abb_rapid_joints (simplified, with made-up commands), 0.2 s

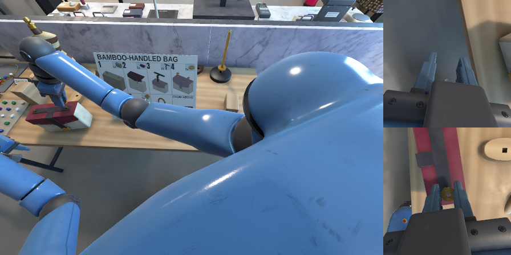R joints -25 64 56 14 -97 -29, 708 141 1012, 24 37 -90, 85 -52 1, 23. L joints 16 38 93 0 -110 8, 654 380 922, 35 10 -93, 39 -92 5, 36. Torso joints 551. Base. Head -39 61. Camera 82 -40 1459, 38 -31 -87, -63 -78 0
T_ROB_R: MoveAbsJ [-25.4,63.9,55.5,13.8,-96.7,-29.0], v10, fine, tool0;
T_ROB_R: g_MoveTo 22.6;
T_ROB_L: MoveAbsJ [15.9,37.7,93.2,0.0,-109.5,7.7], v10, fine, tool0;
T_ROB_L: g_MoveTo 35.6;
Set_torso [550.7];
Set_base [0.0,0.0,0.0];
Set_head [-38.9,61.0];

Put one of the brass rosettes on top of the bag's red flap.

T_ROB_R: MoveAbsJ [-25.7,64.1,54.9,14.0,-95.7,-28.8], v30, fine, tool0;
T_ROB_R: g_MoveTo 0.0;
Set_base [0.1,0.0,0.0];
